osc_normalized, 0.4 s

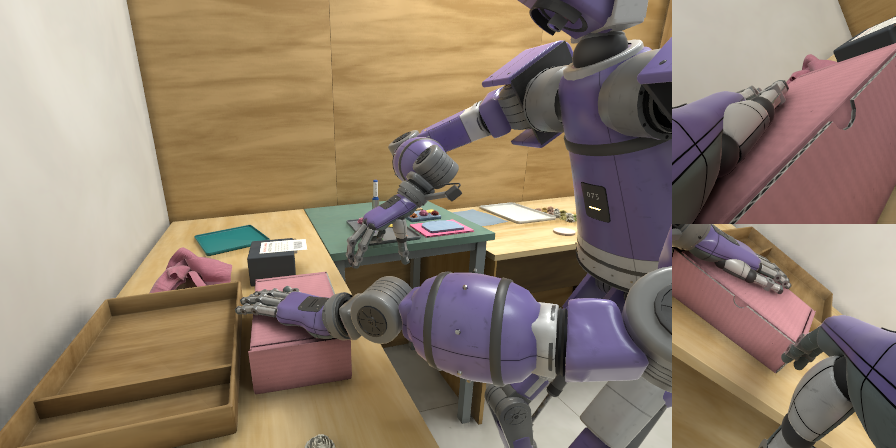R 419 -108 92, 11 -1 -99, 99 11 11, 96, tips 15 -11 124, 24 102 125, 6 104 125, -9 40 65. L 608 19 18, 28 -37 -88, -74 50 -44, 29, tips 56 -104 74, 27 -144 96, 5 -153 101, -18 -145 97. Base. Camera 598 545 387, -13 -94 -30, -99 15 -4

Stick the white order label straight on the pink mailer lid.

[0.094, -0.297, 0.000, 0.028, -0.384, -0.048, -0.37, 0.000, 0.060, 0.003, -0.001, -0.095, 0.001, -0.001, -0.101, -0.001, 0.000, 0.000, 0.000, -0.063, 0.300, 0.198, 0.095, -0.002, -0.163, 0.40, 0.000, 0.000, 0.000, -0.002, -0.007, -0.009, 0.000, 0.000, 0.000, 0.000, 0.000, 0.000, 0.000, 0.000, 0.000]
